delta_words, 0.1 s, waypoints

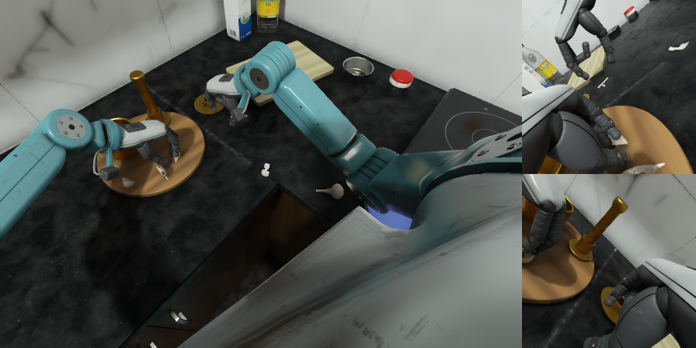R -94 454 467, -11 99 9, -77 -14 63, 30, tips 15 16 125, 15 78 126, 6 44 74. L -222 496 370, 17 98 7, -61 16 -77, 12, tips 15 -33 124, 21 -61 125, 4 -60 125. Base. Head -37 57. Camera 532, 0 84 54, 100 0 0

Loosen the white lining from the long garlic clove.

R left 1 tipaway 0 close 1t501501500i500500500m500500500 L left 2 near 1 ccw 1 close 1t501499500i500501499m500500501 B500500500
